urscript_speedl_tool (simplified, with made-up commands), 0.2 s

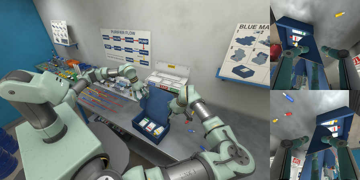R 191 588 530, -12 92 36, -99 -14 2, 40, tips 0 -28 147, 24 15 147, -24 14 147. L 19 587 694, 37 92 -11, -8 15 99, 40, tips 0 28 147, 24 -15 147, -24 -14 146. Base. Camera 784, -5 59 80, 100 8 0

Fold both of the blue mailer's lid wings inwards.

right: speedl(in_tool([-0.009, -0.039, -0.013, -0.14, 0.04, -1.73]), a=5)
right: rq_move(183)
right: set_thumb([0.000, 0.000, 0.000])
right: set_index([0.000, 0.000, 0.000])
right: set_middle([0.000, 0.000, 0.000])
left: speedl(in_tool([-0.004, 0.037, -0.013, 0.12, 0.05, 1.76]), a=5)
left: rq_move(183)
left: set_thumb([0.000, 0.000, 0.000])
left: set_index([0.000, 0.000, 0.000])
left: set_middle([0.000, 0.000, 0.000])
set_base([0.000, 0.000, 0.00])
